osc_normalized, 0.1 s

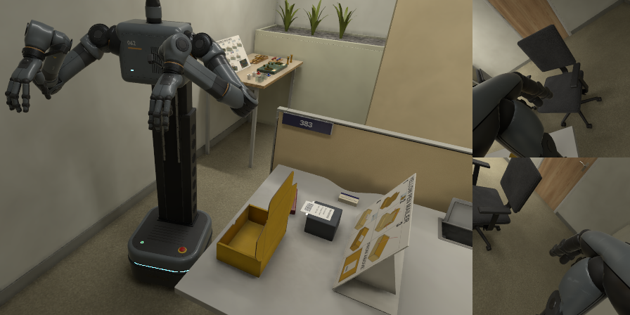R 535 -215 462, 0 1 -100, 100 0 0, 96, tips 17 -13 122, 29 106 123, 6 107 125, -18 107 121. L 531 222 459, 0 1 -100, -100 0 0, 96, tips 17 13 122, 29 -106 123, 6 -107 125, -18 -107 121. Base. Camera 1430 619 875, -86 -15 -49, -20 98 5

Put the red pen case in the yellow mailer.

[0.000, 0.000, 0.000, 0.000, 0.000, 0.000, -1.00, 0.000, 0.000, 0.000, 0.000, 0.000, 0.000, 0.000, 0.000, 0.000, 0.000, 0.000, 0.000, 0.000, 0.000, 0.000, 0.000, 0.000, 0.000, -1.00, 0.000, 0.000, 0.000, 0.000, 0.000, 0.000, 0.000, 0.000, 0.000, 0.000, 0.000, 0.000, 0.144, 0.003, 0.069]
